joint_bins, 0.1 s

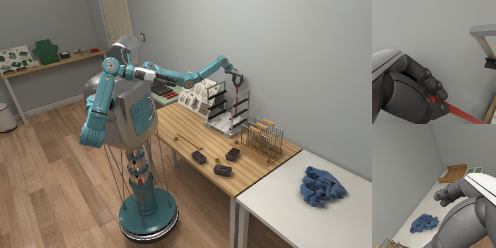R joints 89 56 -25 123 80 -90 105, 419 -196 1459, 35 80 -49, 92 -39 1, 96, tips 15 -12 123, 21 106 124, 4 106 125. L joints 50 42 15 61 17 -79 0, 528 648 1085, 2 1 -100, -83 -56 -2, 3, tips 15 -36 124, 24 -52 125, 6 -56 126. Torso joints 404. Base. Camera 952 -1103 1871, -38 76 -52, 91 40 -8

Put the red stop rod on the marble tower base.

128 128 128 128 128 128 128 255 128 128 128 128 128 128 128 128 128 128 128 128 126 128 130 127 0 128 128 128 128 128 128 128 128 128 128 128 128 128
